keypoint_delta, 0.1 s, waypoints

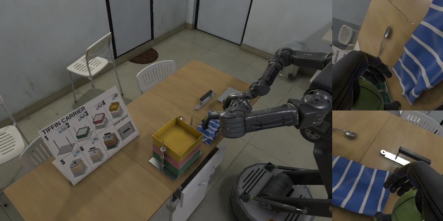R 374 976 1017, -20 96 -21, -74 -1 67, 45, tips 15 17 124, 21 76 126, 4 76 126, -13 76 121, -27 78 110. L 252 981 873, -28 91 -32, 74 -1 -67, 44, tips 15 -17 124, 21 -76 125, 4 -76 125, -12 -77 121, -27 -79 110. Base. Camera 1058, 1 69 72, 100 -1 0

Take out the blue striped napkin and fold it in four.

R495502503501500495495500501t500498500i500503500m500503500r500503500l499503500 L500500500503500496498501504t500500500i500501500m500500501r500502500l500502500 B500500500
